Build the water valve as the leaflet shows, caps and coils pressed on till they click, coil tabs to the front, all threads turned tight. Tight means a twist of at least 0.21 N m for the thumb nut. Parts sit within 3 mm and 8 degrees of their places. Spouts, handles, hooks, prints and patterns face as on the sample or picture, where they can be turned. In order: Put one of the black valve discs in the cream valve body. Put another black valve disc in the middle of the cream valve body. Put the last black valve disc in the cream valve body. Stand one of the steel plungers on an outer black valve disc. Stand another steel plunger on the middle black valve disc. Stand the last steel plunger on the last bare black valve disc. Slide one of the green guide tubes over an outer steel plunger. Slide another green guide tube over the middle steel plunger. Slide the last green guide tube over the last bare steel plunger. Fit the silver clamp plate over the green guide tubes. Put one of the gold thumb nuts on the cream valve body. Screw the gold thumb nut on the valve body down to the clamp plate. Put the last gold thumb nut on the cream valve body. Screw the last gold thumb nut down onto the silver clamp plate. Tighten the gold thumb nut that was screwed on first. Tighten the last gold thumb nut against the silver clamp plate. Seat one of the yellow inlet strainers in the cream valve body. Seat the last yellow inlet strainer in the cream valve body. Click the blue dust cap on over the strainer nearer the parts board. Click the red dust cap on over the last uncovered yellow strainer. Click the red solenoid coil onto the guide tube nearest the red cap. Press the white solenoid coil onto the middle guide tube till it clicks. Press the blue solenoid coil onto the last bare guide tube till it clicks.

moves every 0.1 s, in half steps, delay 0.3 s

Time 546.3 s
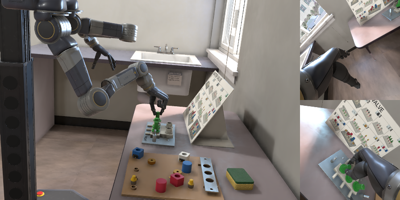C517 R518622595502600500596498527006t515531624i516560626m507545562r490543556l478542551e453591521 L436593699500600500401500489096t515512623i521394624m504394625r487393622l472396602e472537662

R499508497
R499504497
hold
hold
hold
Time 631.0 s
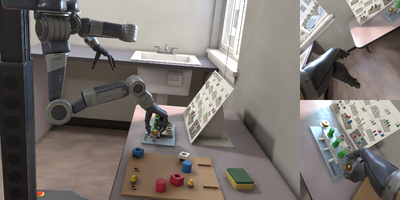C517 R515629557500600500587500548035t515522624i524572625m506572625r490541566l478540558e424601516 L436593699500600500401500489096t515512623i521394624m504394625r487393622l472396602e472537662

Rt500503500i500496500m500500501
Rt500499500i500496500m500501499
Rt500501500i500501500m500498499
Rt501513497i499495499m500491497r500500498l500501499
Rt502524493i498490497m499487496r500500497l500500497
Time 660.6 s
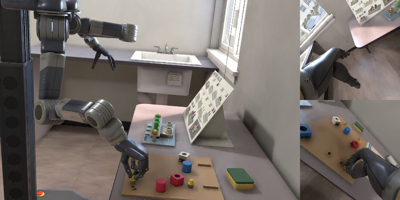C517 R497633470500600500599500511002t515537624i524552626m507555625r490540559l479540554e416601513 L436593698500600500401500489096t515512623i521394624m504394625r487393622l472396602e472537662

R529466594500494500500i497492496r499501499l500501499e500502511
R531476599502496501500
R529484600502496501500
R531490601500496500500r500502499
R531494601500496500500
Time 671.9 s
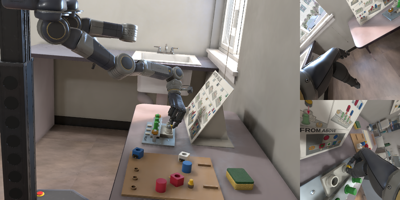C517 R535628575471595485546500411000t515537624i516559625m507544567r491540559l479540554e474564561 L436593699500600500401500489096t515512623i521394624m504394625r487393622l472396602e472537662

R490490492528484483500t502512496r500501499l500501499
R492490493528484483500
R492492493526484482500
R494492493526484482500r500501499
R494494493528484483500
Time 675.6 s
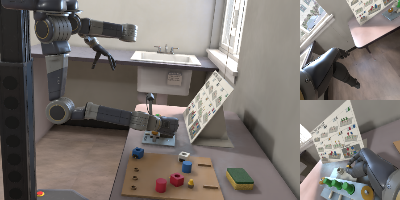C517 R531625570509540591600500490000t515537624i516559625m507545563r490542556l478542551e422603525 L436593698500600500401500489096t515512623i521394624m504394625r487393622l472396602e472537662

R497504501
hold
R498502499
hold
hold
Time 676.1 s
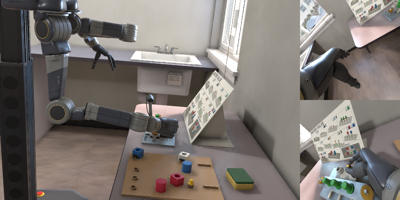C517 R531626571509539592600500490000t516537624i516559625m507545563r490542556l478542551e422603526 L436593698500600500401500489096t515512623i521394624m504394625r487393622l472396602e472537662

hold
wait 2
R498506499t501516494i503484494
R497510501i503483493
R497512501t501517494i503482493
R497512501
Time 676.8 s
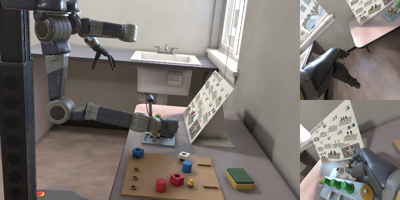C517 R531626570509539592600500490000t516537624i516559625m507545563r490542556l478542551e422603525 L436593698500600500401500489096t515512623i521394624m504394625r487393622l472396602e472537662

R497512501
R497512501
hold
hold
hold
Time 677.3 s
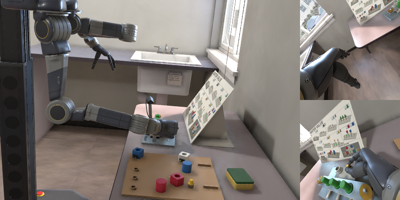C517 R531628571509539592600500490000t517537624i518558625m507545563r490542556l478542551e423603525 L436593698500600500401500489096t515512623i521394624m504394625r487393622l472396602e472537662

R497502501t499509497i500491497
R497498501t500501500i500500501
R498496499t500499500i500501500
R498494499t501497500i501502500
R497486501i500502499
R498478499
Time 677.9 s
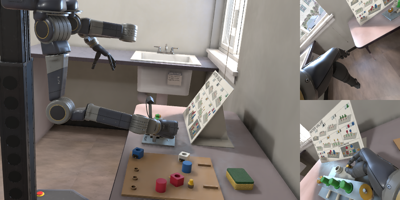C517 R531628571509539591600500490001t517536625i517560626m507545563r490542556l478542551e423603525 L436593698500600500401500489096t515512623i521394624m504394625r487393622l472396602e472537662

R500480500494498498500t500497500m500500501r500500501l500500501
R502486501485496499500t499497500i499500500m500499505r500500503l501498503
R501486503477496500500t498498500m500498507r500499504l501498505
R502484505470494500500i499500500m500499507r500498507l500499503
R502484505467492498500m500498504r500499504l500500502
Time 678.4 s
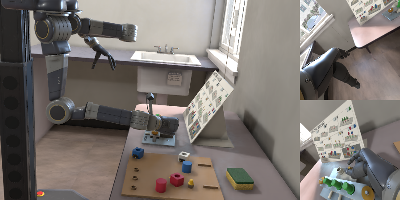C517 R531625571508543590600499491006t517533624i517562625m507545563r490542557l478542552e422603525 L436593699500600500401500489096t515512623i521394624m504394625r487393622l472396602e472537662

R503486503465494497500i499501500m500500502r500500503l500500502
R503488503465494497500m500500502r500500502e526492482
R504488506464494499500t499500500l500500502
R505490504466494500500m499501502r500500502l500500502
R502492505467492498500
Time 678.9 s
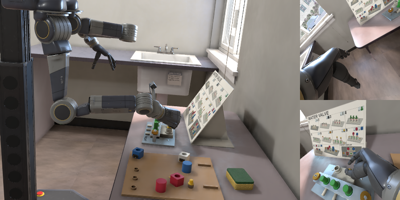C517 R532622572504567574600497497006t516531624i516563625m507542571r490541563l478540557e426602524 L436593698500600500401500489096t515512623i521394624m504394625r487393622l472396602e472537662

R502494505465492497500r500500501
R504494508464494499500
R504496508464494499500m500500501l501499501
R502498507465494497500
R502498505465494497500
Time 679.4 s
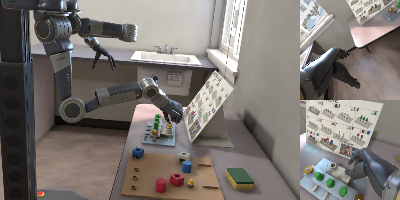C517 R533621572501588547600497505007t515531624i515563625m506543574r490541566l478540559e435600520 L436593698500600500401500489096t515512623i521394624m504394625r487393622l472396602e472537662

R502498505466494500500
R502500505468494501500
R502502507471494498500
R500500504477494498500
R499500502485496499500
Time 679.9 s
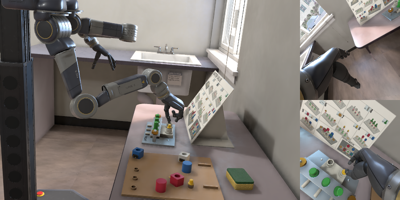C517 R534621573499599516599499512007t515531624i515563625m506543574r490540566l479539560e445596520 L436593698500600500401500489096t515512623i521394624m504394625r487393622l472396602e472537662

R500506500494498500500
R498512499
R498512499500500500500
R498512499
R498512499
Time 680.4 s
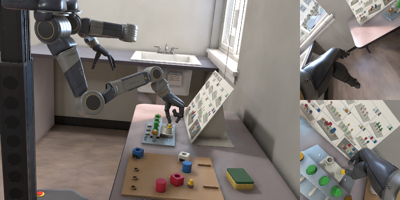C517 R535622573500600500599500515007t515531624i515563625m506543574r490540566l479539560e450594521 L436593699500600500401500489096t515512623i521394624m504394625r487393622l472396602e472537662

R496516499
R497520497
R499518497
R499514497
hold
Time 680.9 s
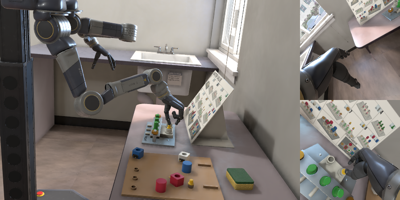C517 R535625573500600500599500515007t515531624i515563625m506543574r490540566l479539560e449594522 L436593699500600500401500489096t515512623i521394624m504394625r487393622l472396602e472537662

hold
R499504497
R499492497
R499474497
R496458499e515490493
R496462499
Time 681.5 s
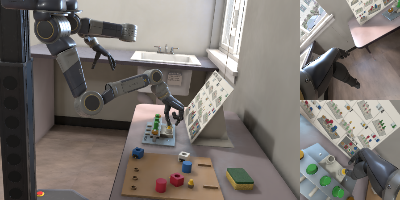C517 R535625573499600500599501515008t515531625i515563625m506543574r490540566l479539560e449594522 L436593699500600500401500489096t515512623i521394624m504394625r487393622l472396602e472537662

R498474499
R498486499
hold
hold
hold
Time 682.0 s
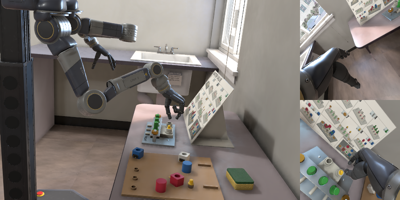C517 R535617573500600500599500515007t515531624i515563625m506543574r490540566l479539560e452592521 L436593699500600500401500489096t515512623i521394624m504394625r487393622l472396602e472537662

hold
Rt500495501i500506502m500500504
Rt500482502i501519503m499503520
Rt500468501i503532501m498525542
Rt500464498i506531498m498549543
Rt500474496i506523496m500557527
Ri505511497m502536508
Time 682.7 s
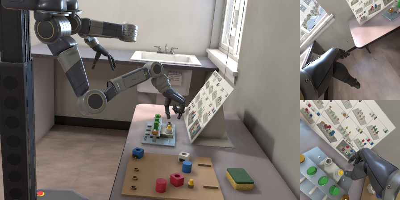C517 R535617573500600500599500515025t515520626i516577628m505544589r490540566l479539560e452592521 L436593699500600500401500489096t515512623i521394624m504394625r487393622l472396602e472537662

Rm502518501
Rm501507500
hold
hold
hold
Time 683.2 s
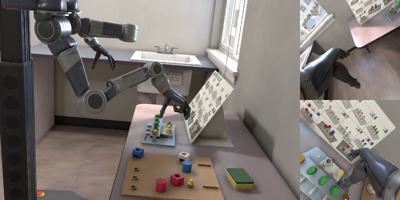C517 R535617573500600500599500515096t515489623i523605624m506604626r490540566l479539560e452592521 L436593699500600500401500489096t515512623i521394624m504394625r487393622l472396602e472537662

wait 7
R500498483500496500500t500514502i500488501m500491500
R503498465500492500500t500518502i500485501m500488500
R504498437500492500500i500487500m500489499
R506500417500492500500t500511500i500489500m500489500
R506500404500492500500t500512500i500488500m500488500
R508500398500494500500t500513500i500488500m500488500
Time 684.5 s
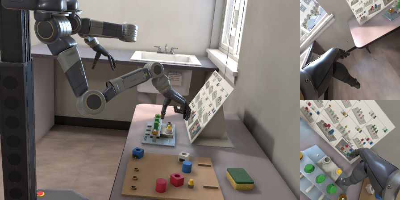C517 R535617570500600500598500518082t515499625i523594625m506599626r490540566l479539560e451593519 L436593699500600500401500489096t515512623i521394624m504394625r487393622l472396602e472537662

R509498397500494500500t500511500i500488500m500488500e483498466
R509500397500494500500t500509500i500488500m500488500e487494465
R509500397500496500500t500509500i500490500m500488500e490492469
R509498397500496500500t500503500i500495500m500493500e494490470
R507498396500496500500t500504500i500498500m500495500e499488470
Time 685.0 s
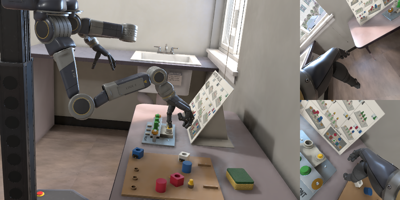C517 R537617544500600500597500525045t515518625i523576625m506581625r490540566l479539560e445594511 L436593698500600500401500489096t515512623i521394624m504394625r487393622l472396602e472537662

R506500398500494500500t501503499i500498500m500499500e502484467
R508500398500494500500t501509498i500495499m500496499r500500498l500501498
R508502398498494499500t500504499i500499499m500498499r499500500l500501500
R508506398500494500500t500499500i500501500m500498500r500500501
R508508398500494500500r500500501l500500501
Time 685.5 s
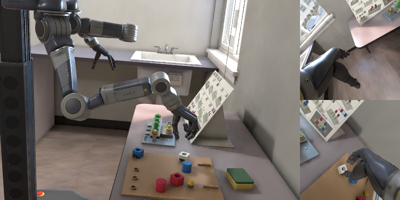C517 R540617515500600501596500530026t515526625i523567625m506568625r490540566l479539560e443591502 L436593698500600500401500489096t515512623i521394624m504394625r487393622l472396602e472537662

R508512398498494499500t500497501
R507518402498492499500
R506528410500490500500
R505536425501490498500
R502538454
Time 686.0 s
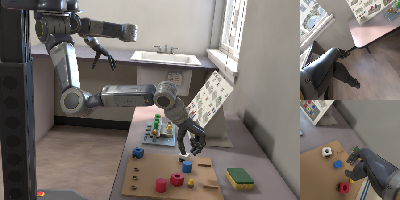C517 R543620487500600500594500535023t515528624i523566625m506566625r490540566l479540560e446584494 L436593698500600500401500489096t515512623i521394624m504394625r487393622l472396602e472537662

R500532478498498499500
R498518493
hold
hold
hold
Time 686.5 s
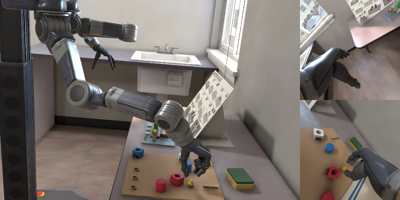C517 R544629470500600501591500541024t515527625i523566625m506566625r490540566l479540560e452576489 L436593698500600500401500489096t515512623i521394624m504394625r487393622l472396602e472537662

hold
hold
hold
R499498504
hold
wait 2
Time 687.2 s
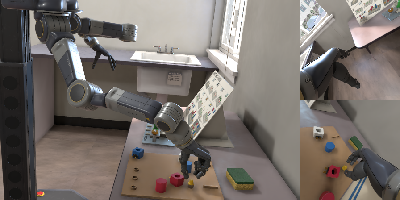C517 R544630470500600500591500541024t515527625i523566625m506566625r490540566l479540560e452576490 L436593698500600500401500489096t515512623i521394624m504394625r487393622l472396602e472537662

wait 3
R497506501
R497516501
R497520501
R497518501
R497512501
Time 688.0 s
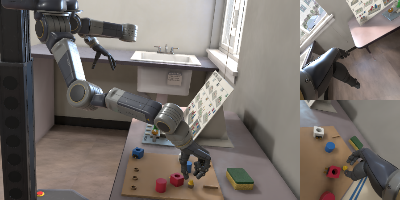C517 R544631470500600500591500541024t515527625i523566625m506566625r490540566l479540560e452577490 L436593698500600500401500489096t515512623i521394624m504394625r487393622l472396602e472537662

hold
hold
Rt500505500i500497500m501496500
Rt500506500i500496500m501495500
Ri500496500m500495500
Rt500505500i500496500m500495500
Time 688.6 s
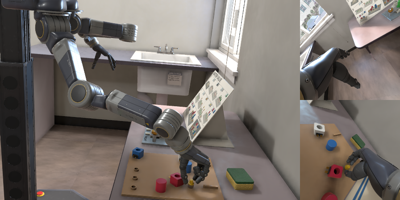C517 R544634470500600500591500541024t515527625i523566625m506566625r490540566l479540560e453577491 L436593698500600500401500489096t515512623i521394624m504394625r487393622l472396602e472537662

Rt500505500i500496500m500495500
Rt500505500i500495500m500495500
Rt500505500i500495500m500495500
Rt500500499i500495500m500500499
Ri500495500m500500499
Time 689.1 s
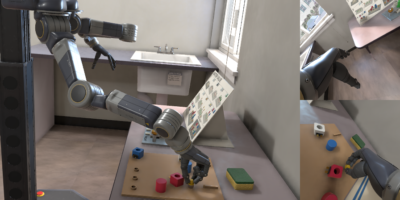C517 R544634470500600500591500541009t515535625i523560625m507558625r490540566l479540560e453577491 L436593698500600500401500489096t515512623i521394624m504394625r487393622l472396602e472537662

Rt500508498i500498499m499496498
Rt501515496i499497498m499492498r500500497l500500498
Rt502517495i499496497m499492497
Rr500500497l501500497
Rt501513495i498494498m500492496r500500497
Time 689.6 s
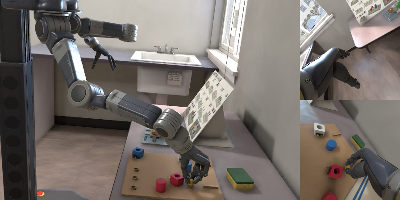C517 R544634470500600500591500541005t515535624i524555626m506557625r490540566l479540560e453577491 L436593698500600500401500489096t515512623i521394624m504394625r487393622l472396602e472537662

Rr500500497l501501498
Rt500512496r500500497l500500498
hold
R497494501t499513496r500500497l500500498
R497480503
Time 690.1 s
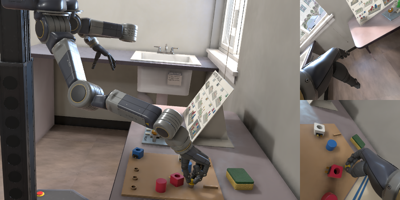C517 R544634470500600500591500541002t516539624i523556625m506556626r490540561l479540556e453577491 L436593698500600500401500489096t515512623i521394624m504394625r487393622l472396602e472537662

R496462511r500501498l500501498
R494446538e482512497
R492438567e475522504
R488448589500498500500t499514495r499501499l500501499
R488462600t500516494i499493497m500491496
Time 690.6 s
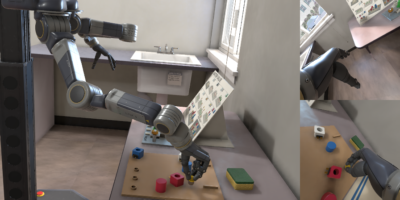C517 R544630471500600500591500541002t516538625i523555625m506556626r490541558l479540553e452578490 L436593698500600500401500489096t515512623i521394624m504394625r487393622l472396602e472537662

R488474607t500518493i499492497m500490495l500501499
R487484608m499489495r500501499
R487490610t500518493
R487492610r500501499
R487494608e497514525
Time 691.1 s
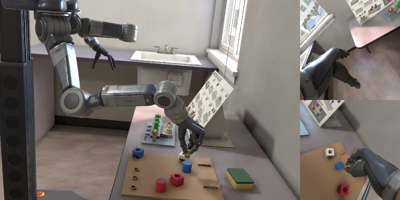C517 R541618495500600500591500542002t516539624i524555625m507556626r490542557l478542552e445586495 L436593698500600500401500489096t515512623i521394624m504394625r487393622l472396602e472537662

R487498608
R485500608502498501500
R487500610
R487500608
R487498608
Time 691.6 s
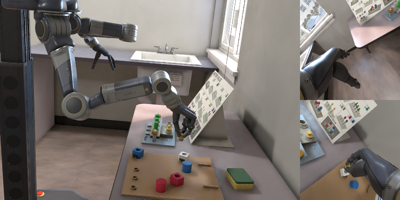C517 R538617526500600500591500542001t516539624i524555625m506556626r490543556l478542551e444591504 L436593698500600500401500489096t515512623i521394624m504394625r487393622l472396602e472537662

R485500608
R485502608
R487504608e530492528
R488504607e534488530
R488508600e532490535
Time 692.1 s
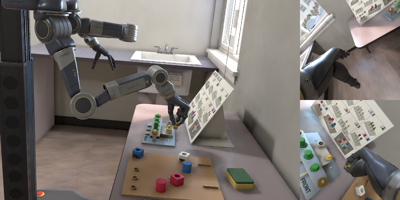C517 R535617556500600500590500543001t516539624i524555625m506556626r490543556l478542551e447593513 L436593698500600500401500489096t515512623i521394624m504394625r487393622l472396602e472537662

R489512592e527490536
R490516567
R493516540
R496510518
hold
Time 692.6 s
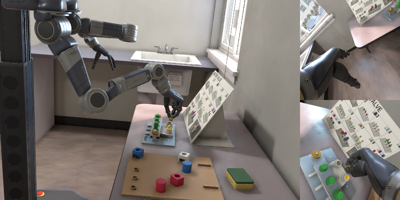C517 R532619585500600500590500543001t516539624i524555625m506556626r490543556l478542551e455591522 L436593699500600500401500489096t515512623i521394624m504394625r487393622l472396602e472537662

hold
Rt499517493i497492496
hold
hold
hold
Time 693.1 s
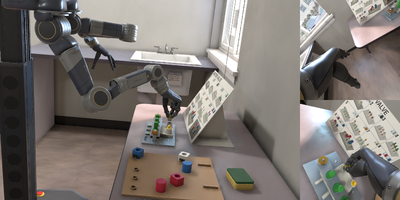C517 R532622591500600500590500543001t516539624i524555625m506556626r490543556l478542551e455591524 L436593699500600500401500489096t515512623i521394624m504394625r487393622l472396602e472537662

hold
R499500497
R500500496t499512496i499495499m500491496
hold
hold
hold
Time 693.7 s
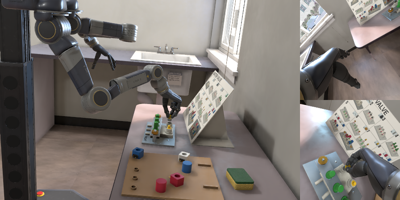C517 R532622590500600500590500543001t515539624i523555624m505556626r490543556l478542551e455591524 L436593699500600500401500489096t515512623i521394624m504394625r487393622l472396602e472537662

hold
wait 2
R497500497501500496500
R496502494505500487500
R496506494505500487500
R497508497
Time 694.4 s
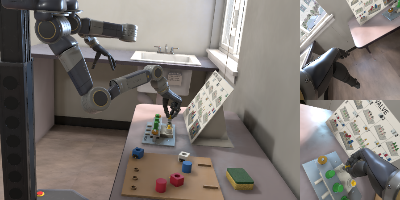C517 R532622590500600500590500543002t515538624i523555625m505556626r490543556l478542551e455591524 L436593699500600500401500489096t515512623i521394624m504394625r487393622l472396602e472537662

R499510497501500498500
R501512498
R498508499
hold
hold
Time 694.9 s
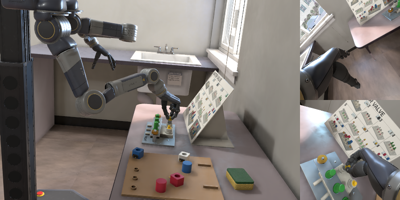C517 R532624590507600503590492543002t515538624i523555625m505556626r490543556l478542551e450594523 L436593699500600500401500489096t515512623i521394624m504394625r487393622l472396602e472537662

hold
hold
hold
R501506498
R501512498
R499514497t498514495i499494497m500491495
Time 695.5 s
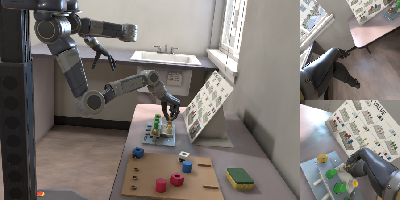C517 R532625590507600503590492543002t515538624i523555625m505556626r490543556l478542551e450594523 L436593699500600500401500489096t515512623i521394624m504394625r487393622l472396602e472537662

R499518497t498516494i499493497m500490495
R499518497t499517494i499493497
R499516497t499514495i499495498m500492496
R499508497t500505499i499498500m500497499
R499498497t500499500i500501500m500501500
